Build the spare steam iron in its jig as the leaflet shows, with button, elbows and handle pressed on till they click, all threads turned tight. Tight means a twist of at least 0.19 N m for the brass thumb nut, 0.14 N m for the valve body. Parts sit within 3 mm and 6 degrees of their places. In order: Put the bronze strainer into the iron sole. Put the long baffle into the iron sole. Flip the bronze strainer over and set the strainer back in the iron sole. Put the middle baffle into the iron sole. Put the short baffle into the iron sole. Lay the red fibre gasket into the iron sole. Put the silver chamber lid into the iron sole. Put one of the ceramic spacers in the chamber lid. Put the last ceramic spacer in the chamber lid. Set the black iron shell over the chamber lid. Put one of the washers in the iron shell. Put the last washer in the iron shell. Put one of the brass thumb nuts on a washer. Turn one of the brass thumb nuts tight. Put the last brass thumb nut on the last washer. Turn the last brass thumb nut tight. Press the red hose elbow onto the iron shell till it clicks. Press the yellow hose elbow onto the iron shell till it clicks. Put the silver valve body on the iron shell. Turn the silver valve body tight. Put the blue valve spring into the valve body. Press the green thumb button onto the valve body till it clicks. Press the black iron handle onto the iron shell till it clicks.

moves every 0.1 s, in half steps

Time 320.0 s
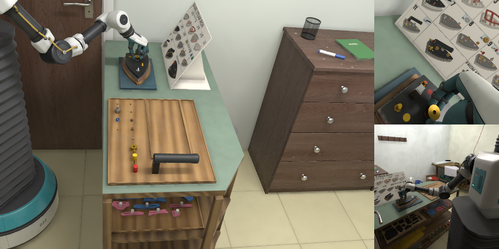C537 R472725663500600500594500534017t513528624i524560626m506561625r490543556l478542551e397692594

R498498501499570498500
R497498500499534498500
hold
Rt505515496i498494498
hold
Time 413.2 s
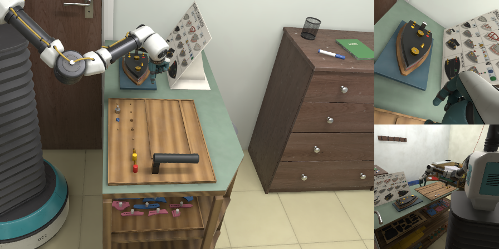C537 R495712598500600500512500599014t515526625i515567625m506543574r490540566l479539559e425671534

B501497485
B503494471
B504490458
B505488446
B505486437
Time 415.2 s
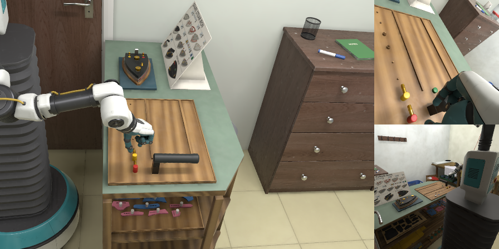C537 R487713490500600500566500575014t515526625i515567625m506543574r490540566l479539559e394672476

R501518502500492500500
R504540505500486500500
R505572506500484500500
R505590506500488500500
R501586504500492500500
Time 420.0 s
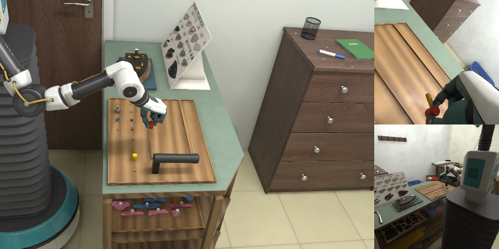C537 R498713525500600501588500547004t515533624i516560625m506545563r490542556l478541551e403689510

R527496606499542498500
R522496584500532500500
R514496556497522500500
R506496526
hold
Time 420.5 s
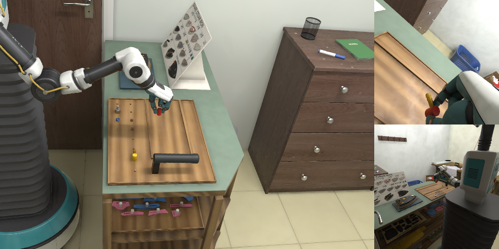C537 R504713543500600500597501524004t515533624i516560625m506545563r490542556l478541551e406691534

hold
hold
hold
B500501503
B500503511
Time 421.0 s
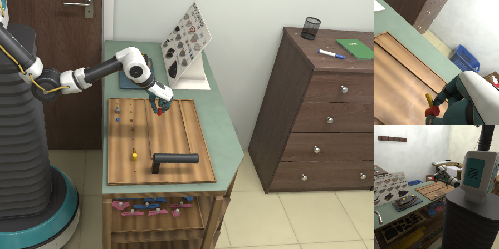C537 R504713543500600500597500524004t515533624i516560625m506545563r490542556l478541551e406691534

B501505523
B501508536
Rt502514495 B501511548
B501514558
B501516567
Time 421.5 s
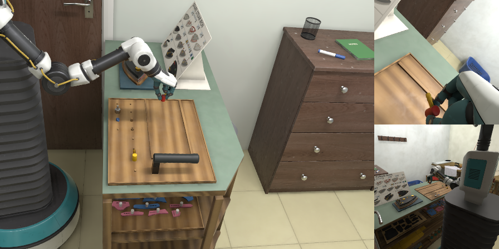C537 R506713571500600500593500537004t515534624i516560625m506545563r490542556l478541551e411691549

B501517573
B501518579
B502518580
B502518580
B501518579
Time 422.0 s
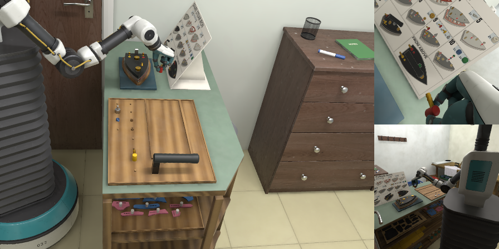C537 R499712625500600499579500561004t515534624i516560625m506545563r490542556l478541551e414691577

B501518574
B501516566
R496496498 B501514559
B501511550
B501508538
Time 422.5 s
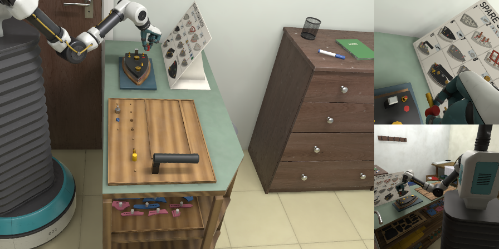C537 R482713668500600499562500578004t515534624i516560625m506545563r490542556l478541551e410691601

B501506526
Rt503513496 B500503513
hold
hold
hold
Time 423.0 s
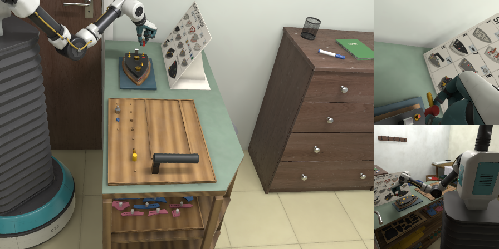C537 R478713676500600499559500581004t517534624i516560625m506545563r490542556l478541551e409691606

hold
hold
hold
hold
hold
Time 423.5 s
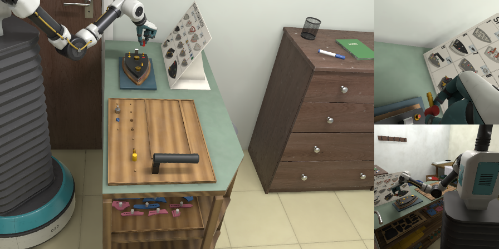C537 R478713676500600499559500581004t517534624i516560625m506545563r490542556l478541551e409691606

R500512500500496500500
R500526500501492502500
R498536501501492502500t500514496
R498534501
R497526500502498499500
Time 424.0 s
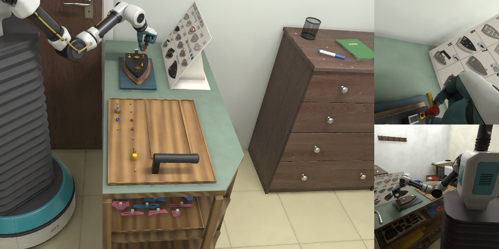C537 R478720676499600500555501584004t516534624i516560625m506545563r490542556l478541551e409692604

R497512500
hold
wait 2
R497498500500502500500
R497500500499506498500
R496502501499506498500
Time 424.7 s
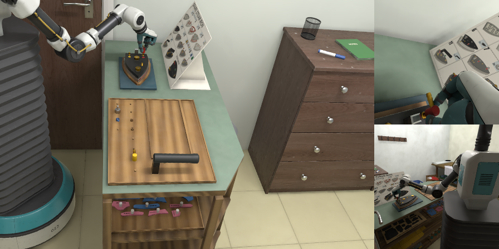C537 R478722676500600500556500583004t516534624i516560625m506545563r490542556l478541551e408692604

R497502500
R497504500500502500500
R497506500
R497508500
R497508500
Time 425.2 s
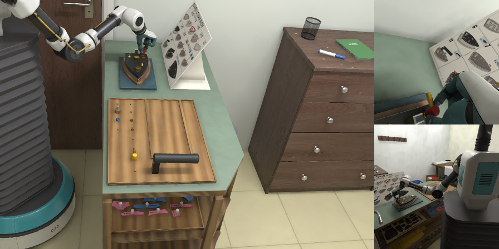C537 R478724676500600500558500582004t516534624i516560625m506545563r490542556l478541551e407693604

R497508500
R497504500
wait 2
R497500500t501507498i501493498
Rt500501500i500499500
Rt500498500i500502500
Rt500496500i500504500
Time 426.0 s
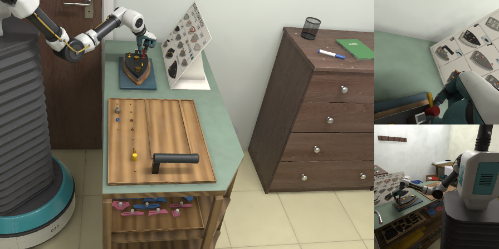C537 R478725676500600500558500582006t516532625i516561626m506545563r490542556l478541551e407693604

Rt500495500i500505500m500500502r500499502l500499501
Ri499504500m500499505r500499504l500499503
Rm500500506l500499503
Rt499499500m500500503r500499506l501499505
Rm500498504
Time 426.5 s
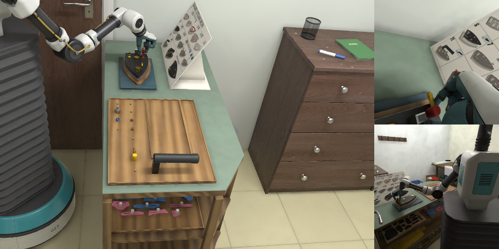C537 R478725676500600500558500582014t516527625i515567626m506544568r490541561l478540555e407693604

Rm500498504r500499505l500500503
Rm500499504r500500502l500500502
Rr500500502l500500502
Rm500501502
hold
R497494500
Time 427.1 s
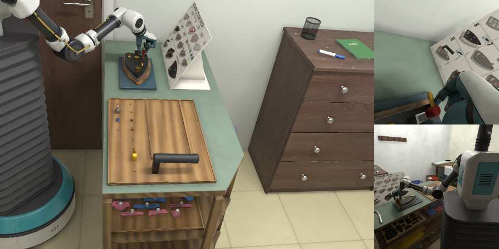C537 R478725676500600500558500582013t515527625i515567626m506543573r490540566l478540559e407693604

R497490500m500501501
R497482500
R499474498
R499470498
R497472500
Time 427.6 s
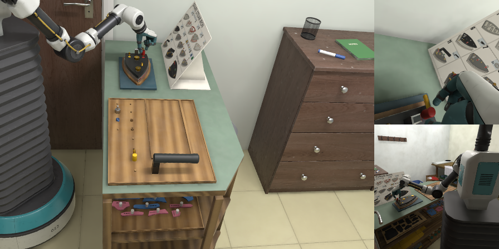C537 R478721676500600500558500582014t515527625i515567626m507544574r490540566l478540559e408693604

R497480500
hold
hold
hold
Rt500506500i500494500
hold
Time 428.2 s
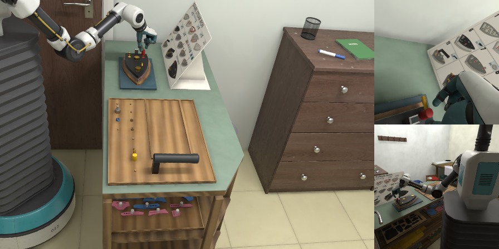C537 R478720676500600500558500582009t515530625i515564626m507544574r490540566l478540559e408692605

Rt500506500i500494500
Rt500506500i501494500
Rt501512496i502488496m500500499r500500499
Rt500503500i500497500m499500500r500500499
Rr499500500
Rm500500501r500500501
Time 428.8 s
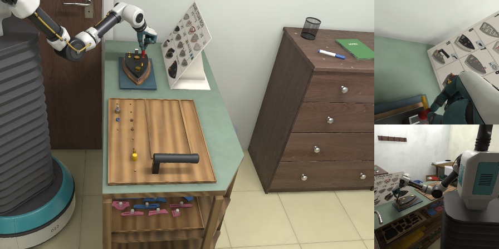C537 R478720676500600500558500582000t515537625i516557626m506544574r490540566l478540559e408692605

Ri500501500
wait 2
R497498503
R495500504
R495504504
R496508501
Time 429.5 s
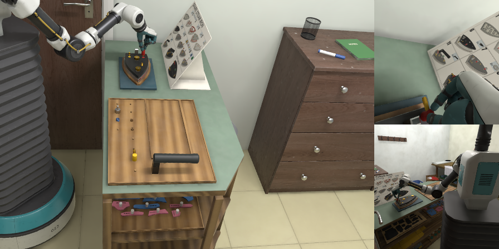C537 R478720677500600500558500582000t515537625i516557626m506544575r490540566l478540559e408692605

R496506498
R496504498500500503500
hold
Rt500499500
hold
R497504497500498500500
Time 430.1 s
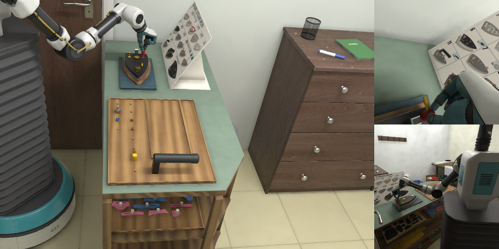C537 R478721677499600500558500582000t515537624i516557626m506544575r490540566l478540559e408692605

R497508497500496500500
R496510495498496501500t501499500
R496512495
hold
Rt500498500
Ri500499500
hold
